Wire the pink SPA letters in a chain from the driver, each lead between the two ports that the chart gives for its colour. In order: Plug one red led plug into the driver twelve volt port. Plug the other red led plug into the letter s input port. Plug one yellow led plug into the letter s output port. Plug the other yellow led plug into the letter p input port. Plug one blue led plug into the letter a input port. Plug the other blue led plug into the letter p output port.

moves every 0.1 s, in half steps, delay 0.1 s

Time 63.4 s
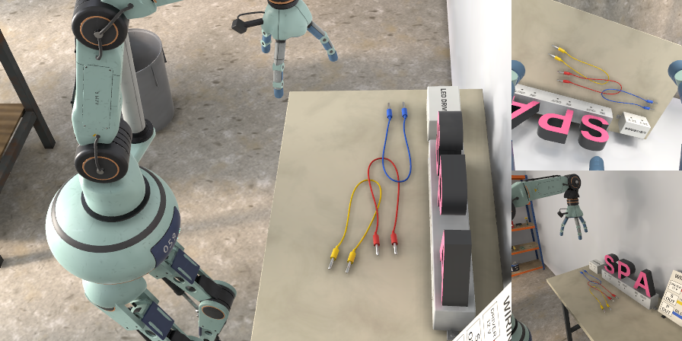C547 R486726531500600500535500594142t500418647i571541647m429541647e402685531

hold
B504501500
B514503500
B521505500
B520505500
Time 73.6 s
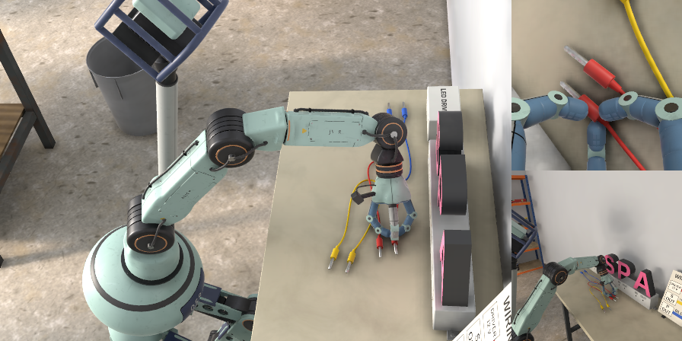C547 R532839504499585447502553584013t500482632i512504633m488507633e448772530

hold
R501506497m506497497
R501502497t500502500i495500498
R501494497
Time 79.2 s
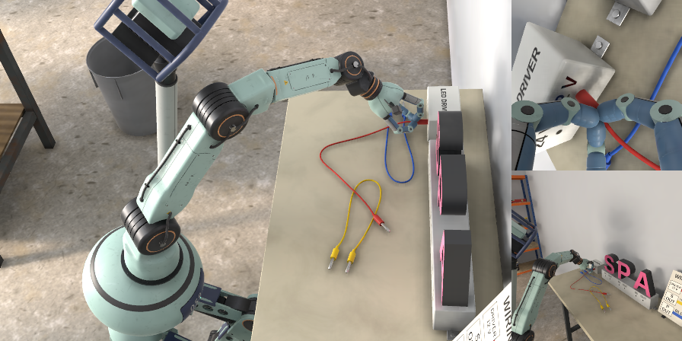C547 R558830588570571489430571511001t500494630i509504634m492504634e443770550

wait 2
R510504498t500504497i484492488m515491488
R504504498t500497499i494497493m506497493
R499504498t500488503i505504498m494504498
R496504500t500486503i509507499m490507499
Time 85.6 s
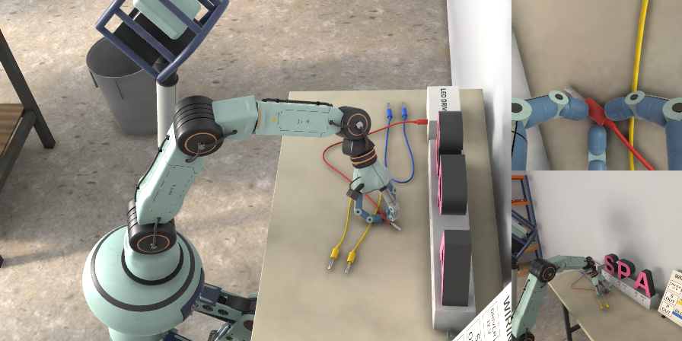C547 R530839518528585455455553572018t500483633i515508632m485509632e432761530

R497504503t500504500i496498500m504498500
R501506502t500499500i496498500m504498500
Ri495498500m499500500
R500508500t500501500i498500499m501499499
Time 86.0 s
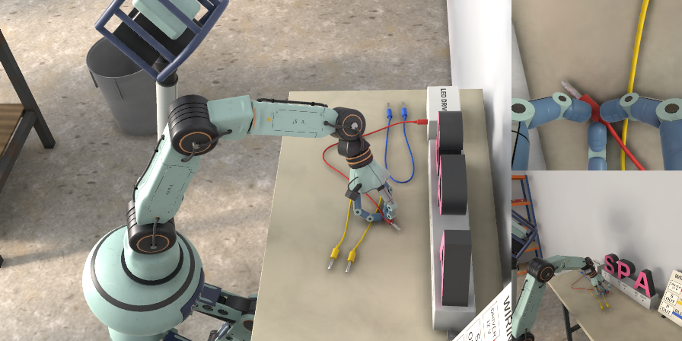C547 R529839519530585456452553570012t500485632i511505633m488507633e430760530

Rt500504498i495498496m505497496
Rm505497497
Rt500504499
R502502499
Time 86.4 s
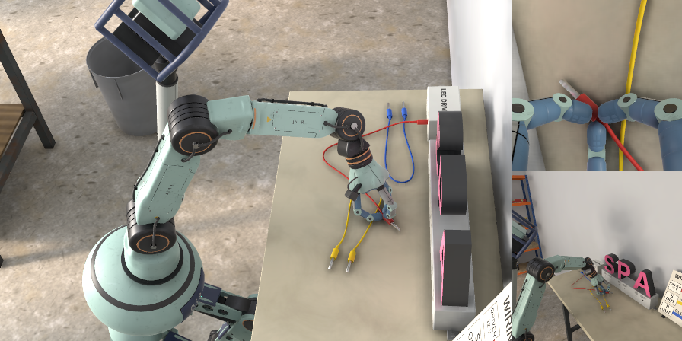C547 R529839519530585456452553570009t500487630i510504631m489506632e430760530

R502498499
R502490499
R502482499
R500472500t500502499i495498497m506497496
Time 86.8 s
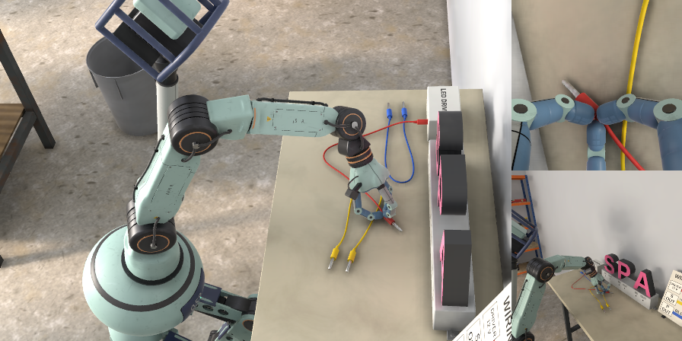C547 R529837519530585457452553570006t500488631i509504631m489506632e429760530

R499466498
R500466500t500502499
R500472500
R500482500t500501500i494500497m506498496
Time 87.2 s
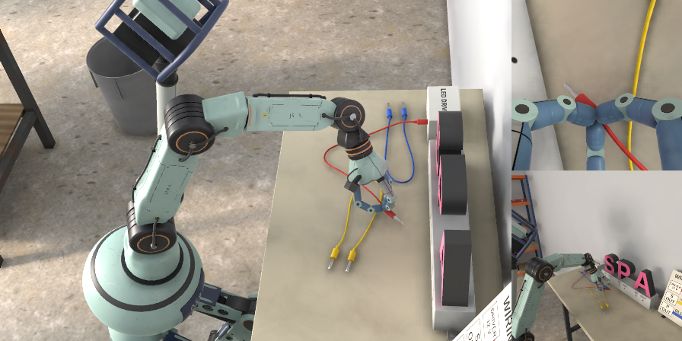C547 R529831519530585457452553570005t500490630i509502631m489505632e428759529

hold
Rm507498496
Rt500501500
hold
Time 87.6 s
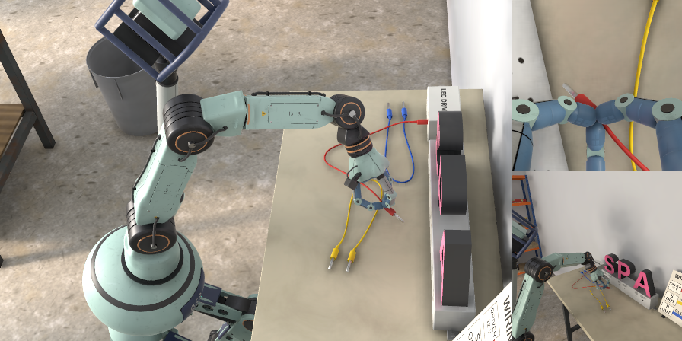C547 R529829519530585457452553570004t500491630i509502631m489505632e427759529

hold
Ri494499497m507497496
hold
Rt500501500
R498496501t500500501i494500498m506498497
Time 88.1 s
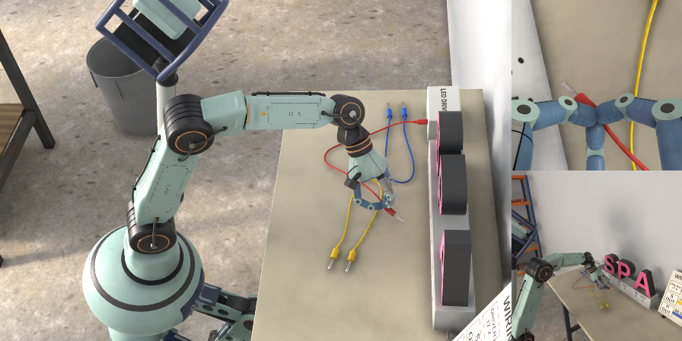C547 R529829519530585457452553570003t500491630i509502631m490504632e427759529

R490484502500498500500t500501500i493499497m507498496
R478472509499492498500t500503499i492498496m509497495
R463470531496480495500
R454478555493470494500t500502499i492499496m508497495
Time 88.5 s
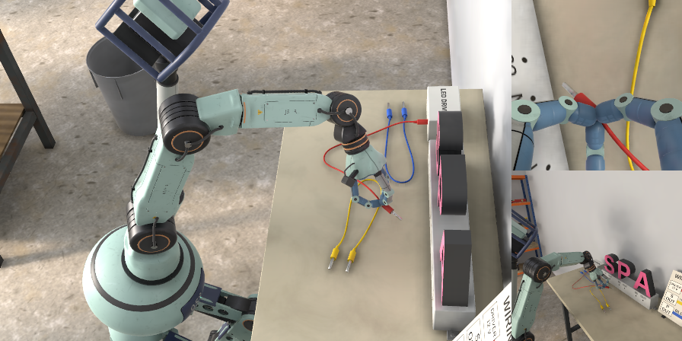C547 R527826520531585457450553569003t500492630i509502632m490504633e424757529

R452492577490460491500m508497495
R462502590490450487500t500503499i490498495m510496494
R487506597491446484500t500504498i489497494m511496493
R517508591491446484500t500505497i487496492m513495491
